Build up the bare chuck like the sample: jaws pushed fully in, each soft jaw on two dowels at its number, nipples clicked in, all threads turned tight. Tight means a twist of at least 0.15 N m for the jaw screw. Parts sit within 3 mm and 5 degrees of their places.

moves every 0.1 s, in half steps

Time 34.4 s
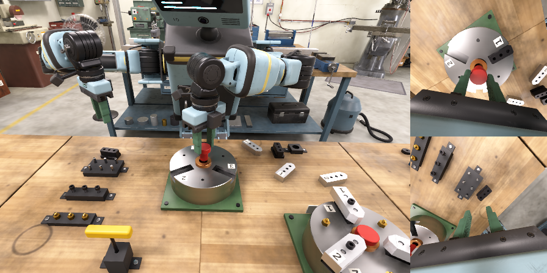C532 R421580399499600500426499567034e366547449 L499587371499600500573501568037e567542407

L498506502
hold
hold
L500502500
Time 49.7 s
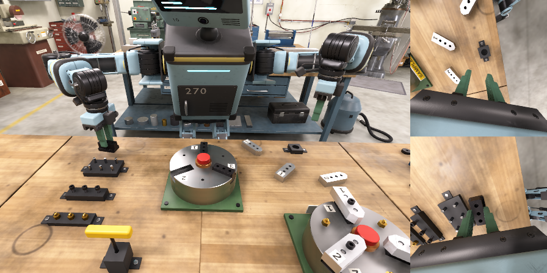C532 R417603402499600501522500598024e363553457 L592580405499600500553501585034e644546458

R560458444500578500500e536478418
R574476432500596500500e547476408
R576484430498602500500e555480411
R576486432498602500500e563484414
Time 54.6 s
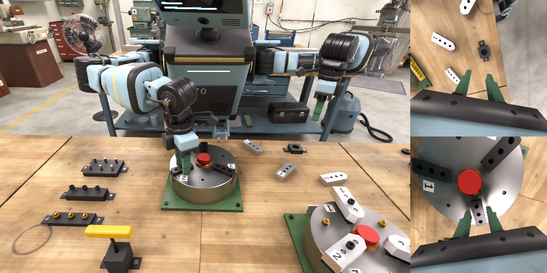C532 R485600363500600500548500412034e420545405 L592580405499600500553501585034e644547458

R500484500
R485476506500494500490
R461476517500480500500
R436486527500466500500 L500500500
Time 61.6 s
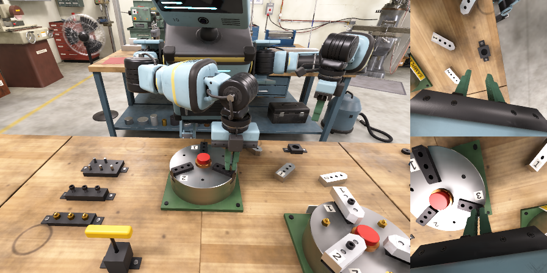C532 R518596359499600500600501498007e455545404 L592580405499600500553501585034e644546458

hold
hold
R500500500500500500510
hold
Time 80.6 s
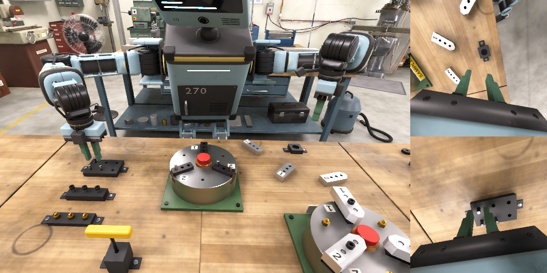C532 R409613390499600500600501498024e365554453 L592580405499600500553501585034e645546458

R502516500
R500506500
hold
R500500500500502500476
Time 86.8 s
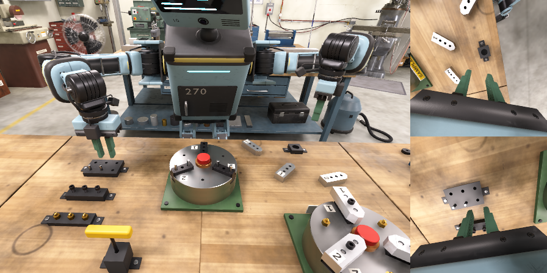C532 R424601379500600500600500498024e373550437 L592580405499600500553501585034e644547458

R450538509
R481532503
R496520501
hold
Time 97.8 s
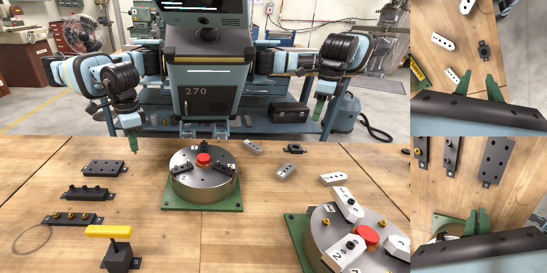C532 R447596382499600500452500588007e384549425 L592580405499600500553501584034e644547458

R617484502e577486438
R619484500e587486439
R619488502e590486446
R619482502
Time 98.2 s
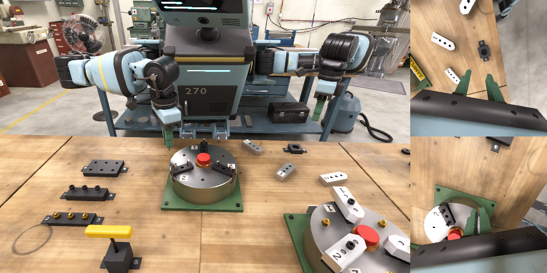C532 R477592382499600500453500588007e403545412 L592580405499600500553501585034e644546458

R615484504
R604488504
R589492502500500500500
R557504500e554494487
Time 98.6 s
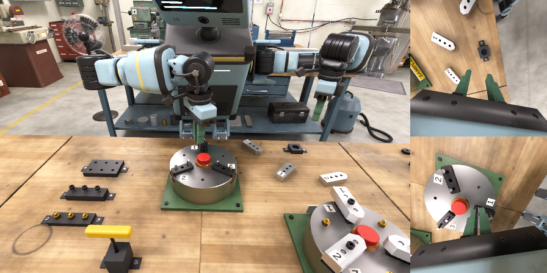C532 R498590383498600500453499588007e423543405 L592580405499600500553501585034e644546458

R526516500
R508512499
hold
hold
hold
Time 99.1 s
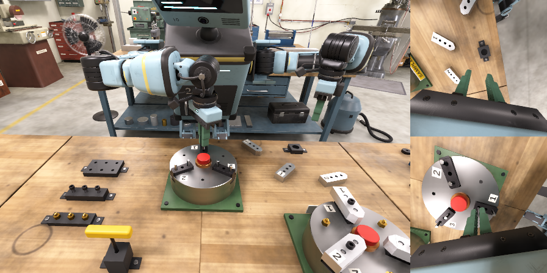C532 R500592383499600500453500588007e426544404 L592580405499600500553501585034e644546458

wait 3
R500504502
R500508502500498500500
R500510500
R500512500
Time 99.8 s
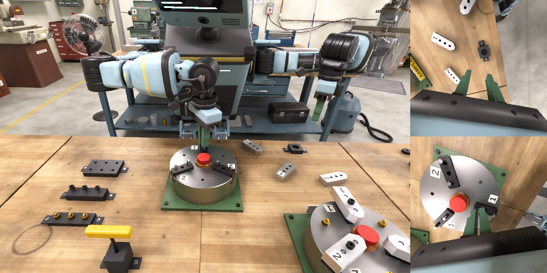C532 R500593383499600499452500588007e426544404 L592580405499600500553501585034e645546458

R500516500
R500520500
R500512500
hold
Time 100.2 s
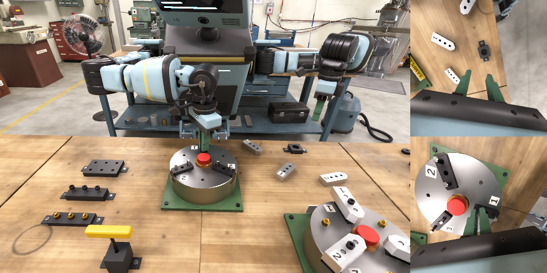C532 R500596383499600500452500588007e426546404 L592580405499600500553501585034e645546458

R500500500
hold
R500500500500500500510 L498500500500498500520
R500500500500500500509 L494504501500488500500
R500498500 L486508502500474500500
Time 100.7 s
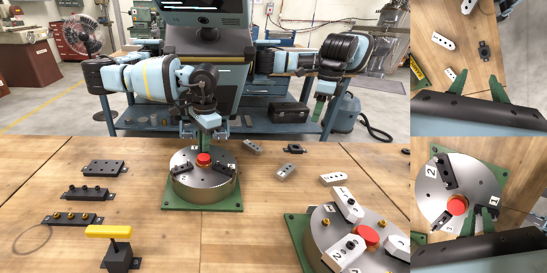C532 R500596383499600500452500588016e426546404 L592580405499600500550501587054e644546458

R500488500 L471514504500450500500
R496474499 L456518508500428500500e490490482
R481464503 L450522509500414500500e487484478
R462460509 L448522509500408500500e484488471
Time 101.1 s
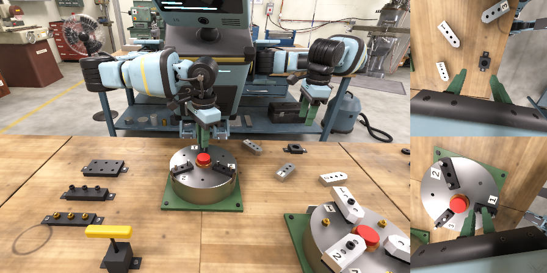C532 R499593383499600499452500588016e424544404 L585583406499600500511500599054e643545454

R440466514 L446524509500408500500e482494467
R417476517 L446524509500408500500e479494465
R404486521e410498534 L446526509500406500500e479494465
R400488520e410498540 L446524511500406500500e477492464
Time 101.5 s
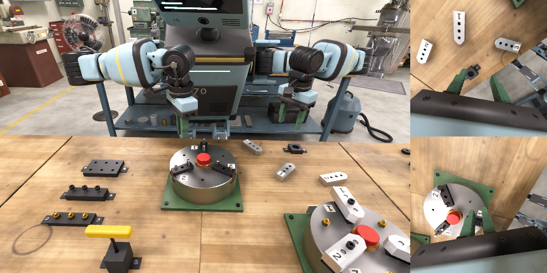C532 R484586386499600499452500588016e408542410 L573589408500600500444500583054e638543447

R402486521e415496547 L446522509500408500500e475492462
R404488521 L446524509500408500500e475494462
R402486521 L448524509500406500500e469492461
R402486521502498500500 L448526509500406500500
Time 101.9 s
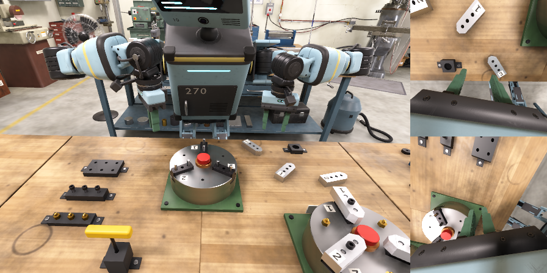C532 R462583391499600500452500588016e390542421 L561594411500600501403500526054e632541438

R402486521 L446526509500408500500
R398486522 L450538509500414500500
R394486524 L456558508500424500500e465512463
R398486522 L469560506500446500500
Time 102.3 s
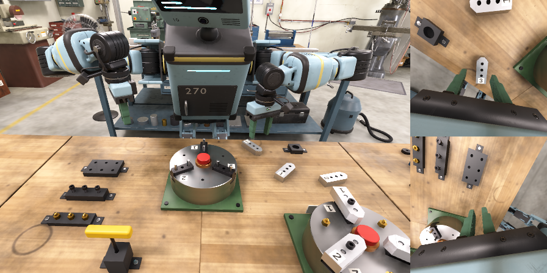C532 R437580396499600500451500587016e374544437 L549604413500600501411501454054e624543429

R406488519 L486546502500476500500
R431498515 L498528500498494502500
R462512509
R487516504 L502502500500500500500
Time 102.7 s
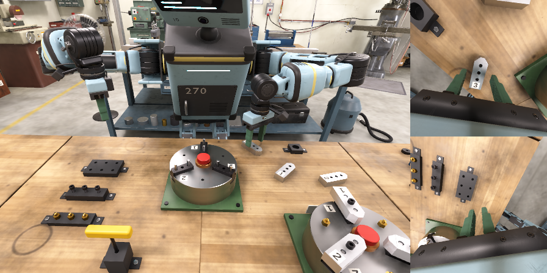C532 R422579399500600500451499587016e367547449 L547611413500600501417500444054e623546427

hold
hold
hold
L500512500
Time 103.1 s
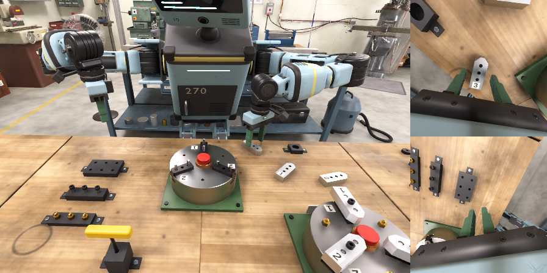C532 R421580400499600501451499587016e367547449 L547611413500600501417500444054e623546427

L500526500
R498500498 L500530500500498500500
L498526498
R500500500 L498516498
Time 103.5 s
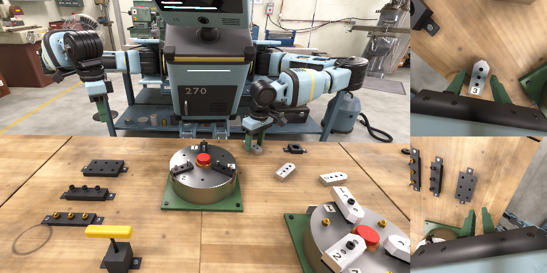C532 R421580399499600501451499587016e367547449 L547617413500600501417500444054e622549426

L500506500
hold
hold
L500500500500500500460
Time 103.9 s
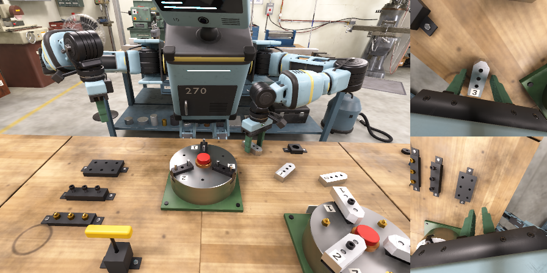C532 R421580399499600501451499587016e367547449 L547617413500600501417500444054e622550426

L500500500500500500460
L500500500500500500460
L500500500500500500465
hold
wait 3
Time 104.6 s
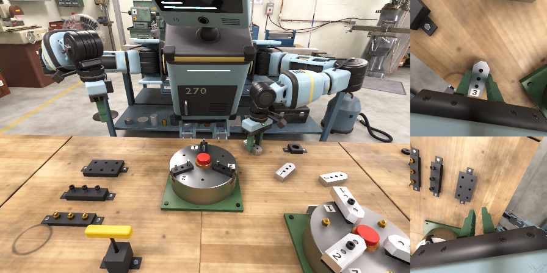C532 R421580399499600501451499587016e367547449 L547618413500600501417500444032e622550426

L500486500
L500470500
L498444498500502500500e499466504
Re500500502 L495424493500512500500e497456504
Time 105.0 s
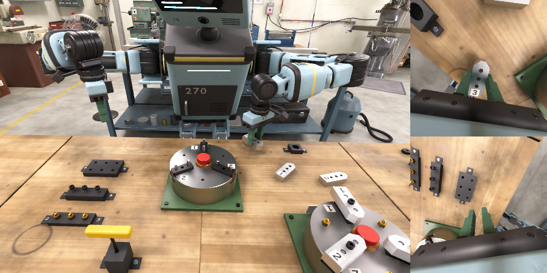C532 R421580399499600501451499587016e367547449 L547609413500600501416500445032e622546427

L480428471500544500500e479466489
L465448447500580500500e461482472
L457466435500598500500e452490465
L455476435500602500500e450498465
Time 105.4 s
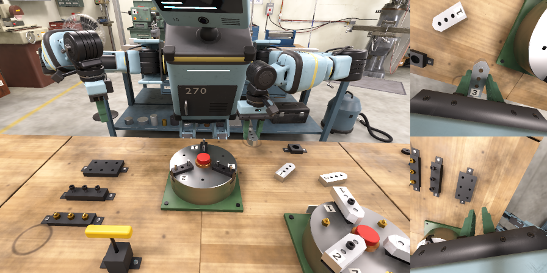C532 R421580399499600500451499587016e367547449 L539598401500600501400500503032e615541422

L457480435500600500500e448500466
L458480438500598502500e450500471
L458480438500598502500
L458480438498598500500
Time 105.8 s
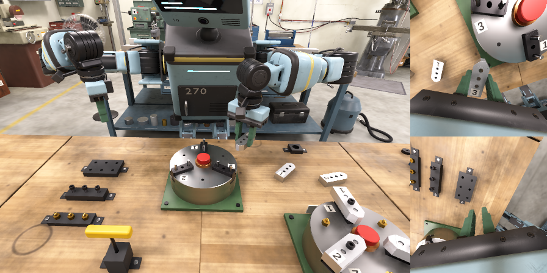C532 R421580399499600501451499587016e367548449 L530594387500600501429499571032e604541415

L458480438498598500500
L458482438500598500500
L458482438500598502500
L460480440498596502500
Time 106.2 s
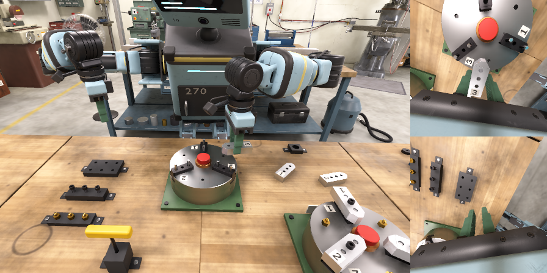C532 R421580399499600501451499587016e367548449 L520589373499600501496499600032e590542410

L462482442498590500500
L465486447498584500500
L471494460500566500500
L483508477500538500500
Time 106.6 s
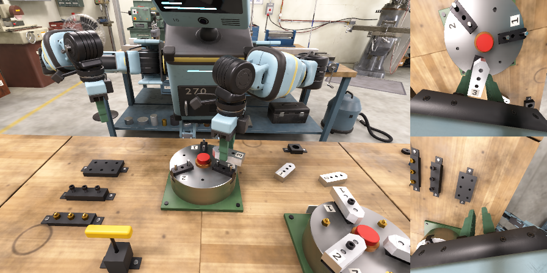C532 R421580399499600501451499587016e367548449 L513587363499600501549500587032e577542407

L493514489498518500500
hold
L500500500
hold
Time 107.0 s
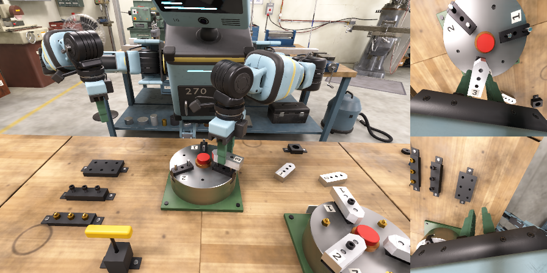C532 R421580399499600501451499587016e367548449 L513589362500600500553501585032e576543407

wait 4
L500502500
L500504500
L500508500
L500508500
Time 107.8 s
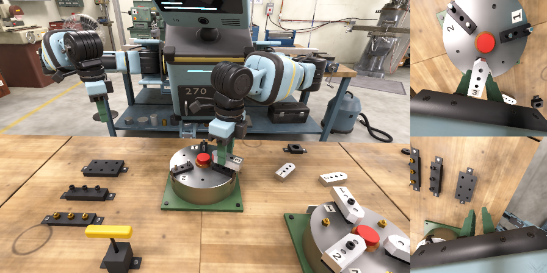C532 R421580399499600501451499587016e367548449 L513590362499600500553501585032e576544407

L500510500
L500510500
hold
hold
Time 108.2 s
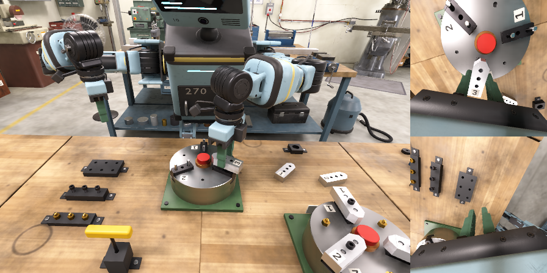C532 R421580399499600501451499587016e367548449 L513592362499600500553501585032e576545407

hold
L500506500
L500514500
L500518500
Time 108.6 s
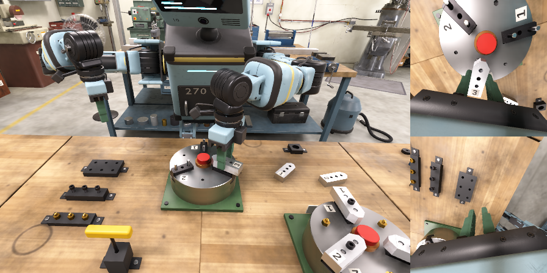C532 R421580399499600501451499587016e367548449 L513594362499600500553500585032e576546407

L500514500
hold
hold
hold
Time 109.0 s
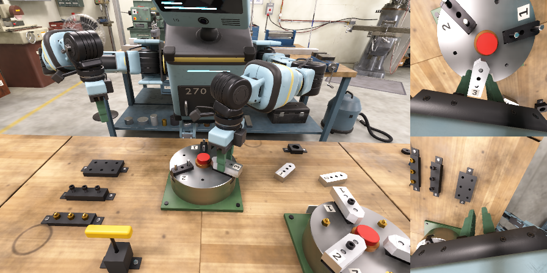C532 R421580399499600501451499587016e367548449 L513596362499600500553501585032e576547407

L500502500502500500512
hold
hold
hold
L500496500
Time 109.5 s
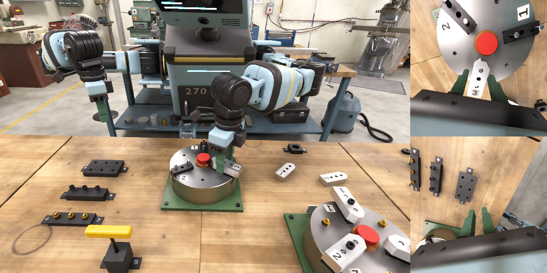C532 R421580399499600501451499587016e367548449 L513596362499600501553500585044e576547407

L500486500e500486502
L504472503500496502510
L519454507500488502500
L542454514500472500500
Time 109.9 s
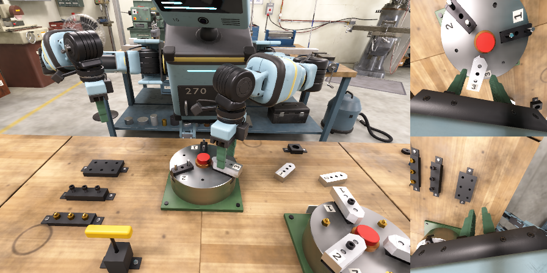C532 R421580399499600501451499587016e367547449 L515590363498600500550501587054e578543407

L573484524500452498500
L597516532500436500500
L606532535500430500500
L606534535502428500500
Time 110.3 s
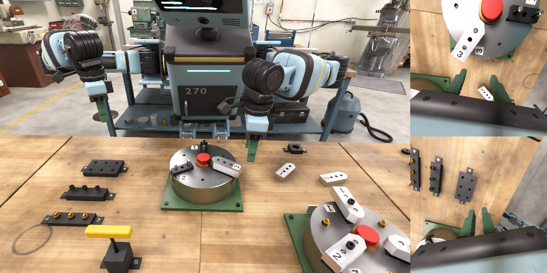C532 R421580399499600501451499587016e367548449 L534591369499600499507501600054e598544412

L604532535502428500500e595508546
L604530535500428498500
L604532537500430498500
L596540534502436500500
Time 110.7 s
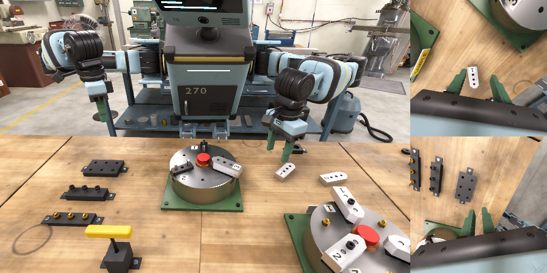C532 R421580399499600501451499587016e366547449 L557598377499600499454500589054e619546424

L569554524502454500500
L540560514500472500500
L517548506
L506530501
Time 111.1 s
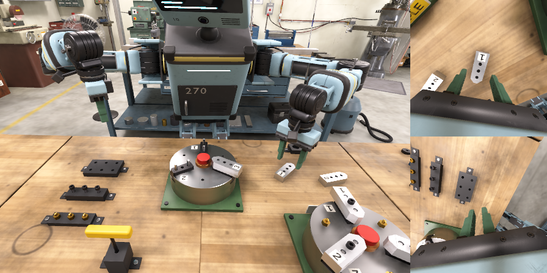C532 R421580399499600501451499587016e367547449 L568609381499600500434499575054e627552431

L500514500500500498500
hold
hold
L500500500
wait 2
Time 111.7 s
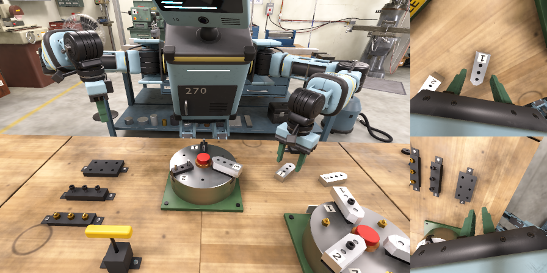C532 R421580399499600501451499587016e367547449 L568611381500600500434500575054e627553431

L500512500
L500526500
L498532498
L498528498
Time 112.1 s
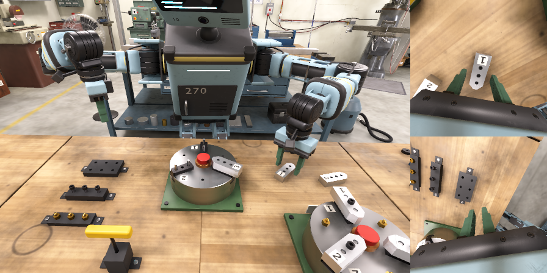C532 R421580399499600501451499587016e367547449 L568615380500600500434500575054e627555430

L500516500
hold
hold
L500500500500500502460
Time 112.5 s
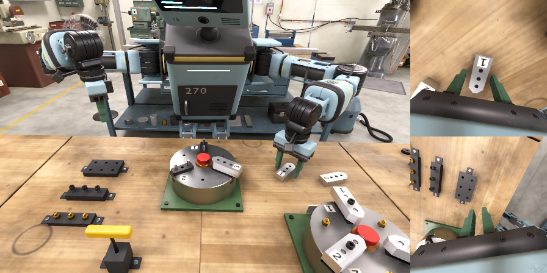C532 R421580399499600501451499587016e367547449 L568618381500600500434500575054e626556430

L500500500500500502460
L500500500500500500460
L500500500500500500468
hold
hold
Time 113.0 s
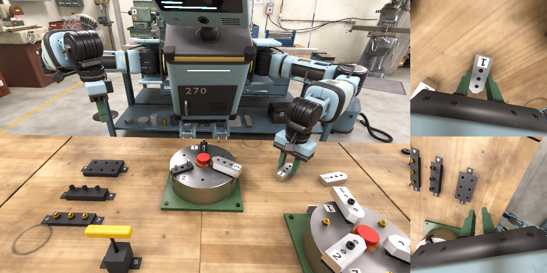C532 R421580399499600501451499587016e367547449 L568618380499600500434499575032e627556431

L500486500e498486498
L498470500
L496442499500502500500
L488424500500512500500
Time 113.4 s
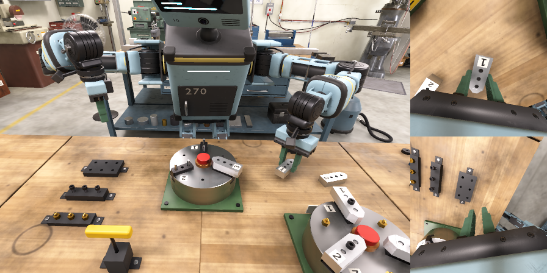C532 R421580399499600501451499587016e367548449 L567611380499600500434499575032e627552431

L453434506500546500500
L416454508500582498500
L398468510500598498500e438478451
L396472510502602500500
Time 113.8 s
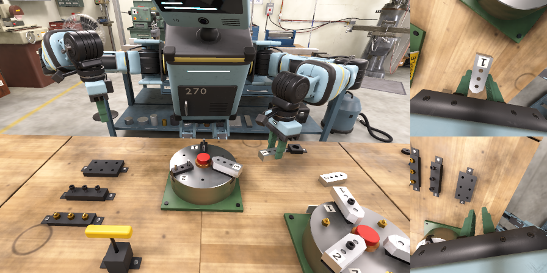C532 R421580399499600501451499587016e367547449 L552600382500600500481500598032e618547423

L395472512502602500500
L395474512500602502500
L396474510500602502500
L397474512500602500500
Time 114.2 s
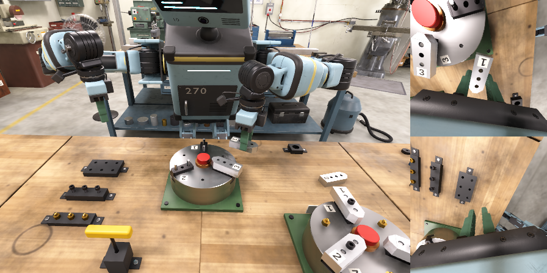C532 R421580399499600501451499587016e367547449 L532594384499600500548500588032e600545413

L397474512500602500500e413484472
L397474512500600502500
L408476509500590502500
L422482507500578500500
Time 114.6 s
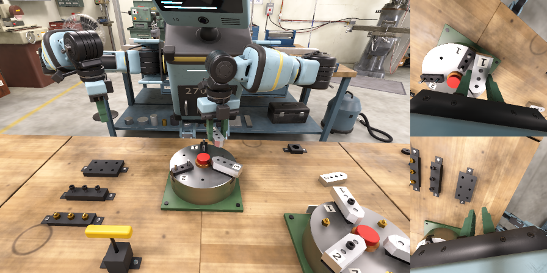C532 R421580399499600501451499587016e367547449 L507588387499600501598500522032e581542408

L451498505500552500500
L475512503500526500500
L492512501
hold
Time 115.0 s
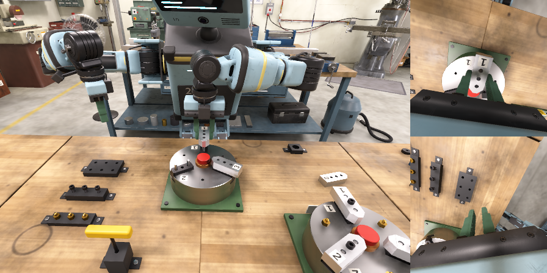C532 R421580399499600501451499587016e367547449 L499589388500600501600500496032e574543407

hold
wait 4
L500502500
L500506500500502502500
L500508500
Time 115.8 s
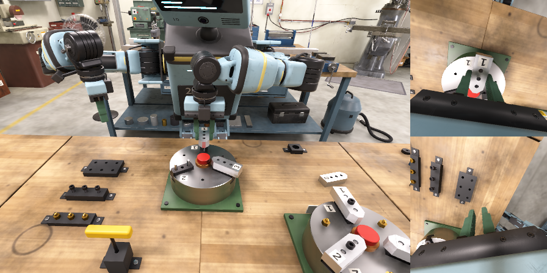C532 R421580399499600501451499587016e367547449 L499590388499600501600501496032e574544407

L500508500500500500500
L500508500
L500508500
L500506500
